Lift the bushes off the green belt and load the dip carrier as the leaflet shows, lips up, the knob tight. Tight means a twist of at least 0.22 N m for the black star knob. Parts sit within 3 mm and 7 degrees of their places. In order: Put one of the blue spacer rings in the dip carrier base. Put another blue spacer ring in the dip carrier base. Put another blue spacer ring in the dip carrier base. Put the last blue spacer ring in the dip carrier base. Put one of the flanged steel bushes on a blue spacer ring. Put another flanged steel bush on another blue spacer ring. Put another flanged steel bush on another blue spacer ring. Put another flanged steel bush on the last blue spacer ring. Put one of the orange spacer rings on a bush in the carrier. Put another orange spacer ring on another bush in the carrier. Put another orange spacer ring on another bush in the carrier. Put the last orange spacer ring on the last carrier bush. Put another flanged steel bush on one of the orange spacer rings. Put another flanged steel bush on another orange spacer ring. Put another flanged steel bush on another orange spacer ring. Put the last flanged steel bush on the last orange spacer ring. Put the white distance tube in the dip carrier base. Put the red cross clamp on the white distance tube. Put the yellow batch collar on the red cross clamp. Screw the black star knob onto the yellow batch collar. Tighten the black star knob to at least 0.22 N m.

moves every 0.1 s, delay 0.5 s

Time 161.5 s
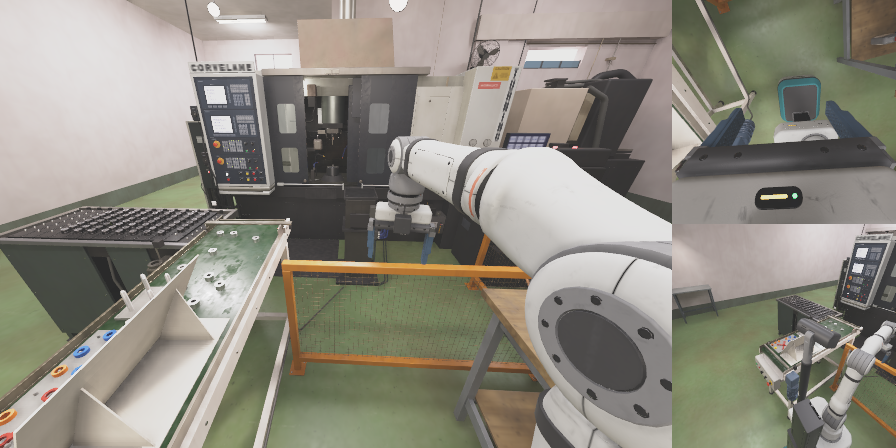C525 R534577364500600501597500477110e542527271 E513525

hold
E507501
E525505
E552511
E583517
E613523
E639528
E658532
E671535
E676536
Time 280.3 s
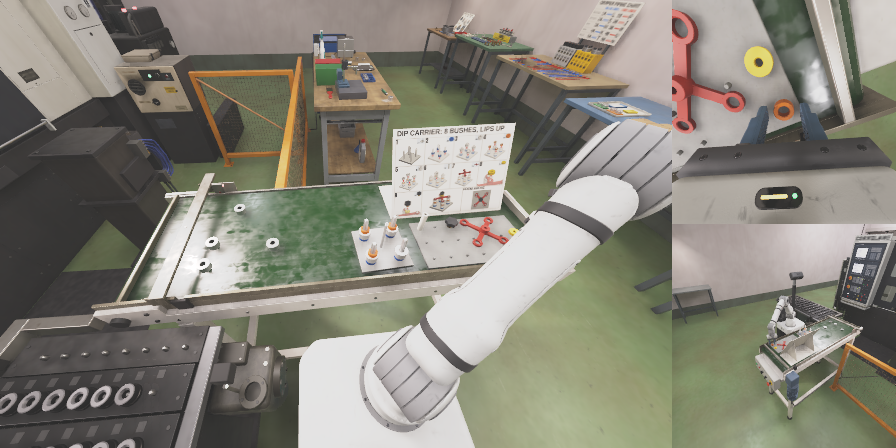C548 R652649356500600500597500476042e587544309 E494548

R500500500500500500467
hold
hold
R500498500
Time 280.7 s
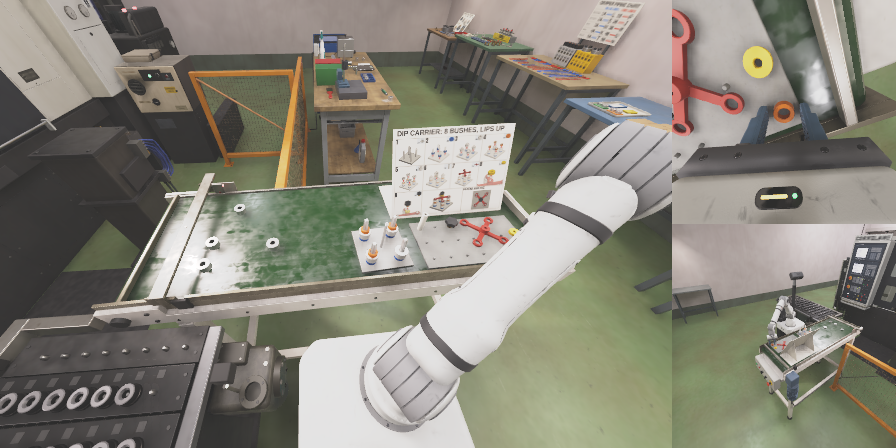C548 R652649356500600500597500476038e587544309 E494548

R500487500
R500474500
R500466500
R500467500
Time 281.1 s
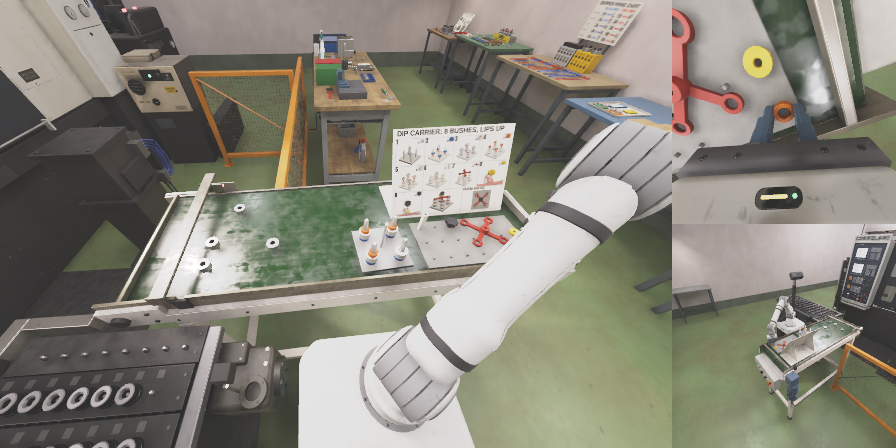C548 R652649356500600500597500476026e587544309 E494548

R500479500
hold
hold
hold
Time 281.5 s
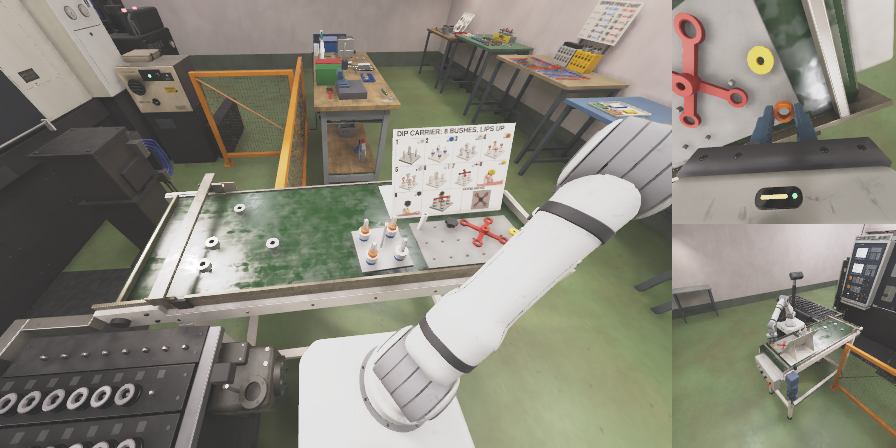C548 R652641356500600500597500476026e585541307 E494548

R485498499
R469495497
R453492496
R447491496
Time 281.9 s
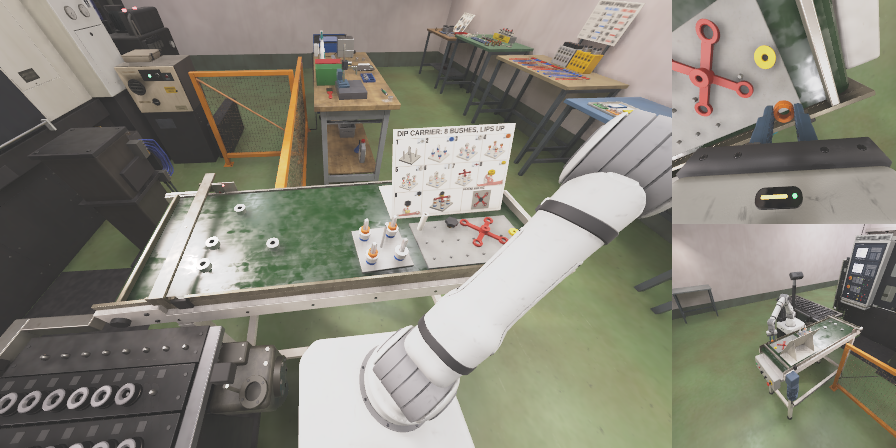C548 R652635356500600500597500476026e583540306 E494548

R444491496
R443491496
R443491495500499500500
R443491495
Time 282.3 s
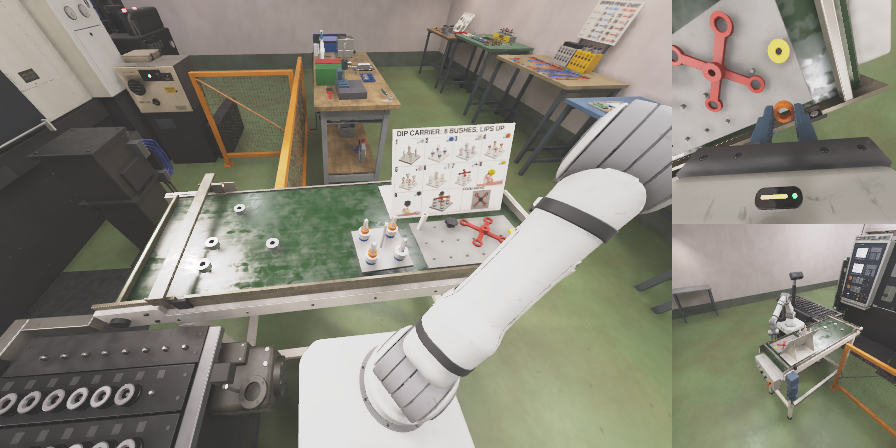C548 R642634355500600500597500476026e576534304 E494548

R443491495
R443491495
R444491496500499501500
R444491496
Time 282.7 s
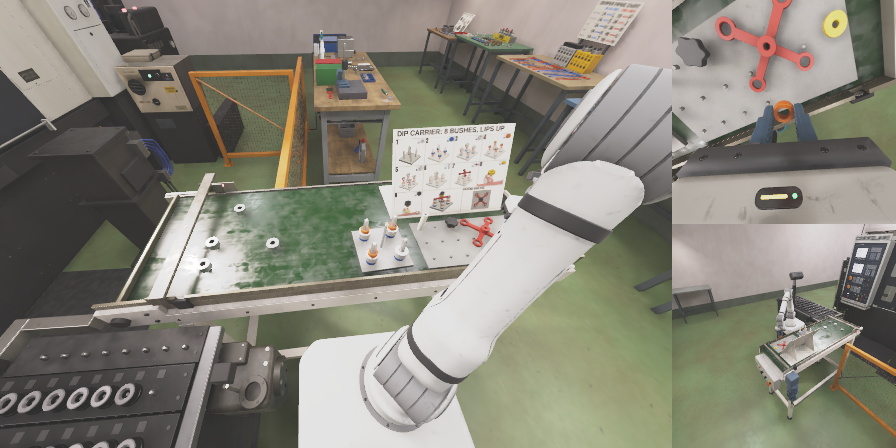C548 R619630354501600500597499477026e561526297 E494548

R444491496
R443491496
R443491496
R443491496
